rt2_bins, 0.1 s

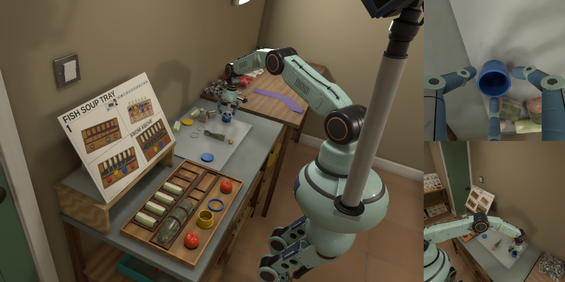R 530 -389 52, 1 0 -100, 66 75 0, 61, tips 0 -39 147, 33 19 146, -33 19 146. Base. Camera 90 1057 885, 27 -78 -56, -91 -40 11

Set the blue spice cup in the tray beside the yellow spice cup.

0 128 128 126 128 128 128 144 128 128 128 128 128 128 128 128 128 128 128 128
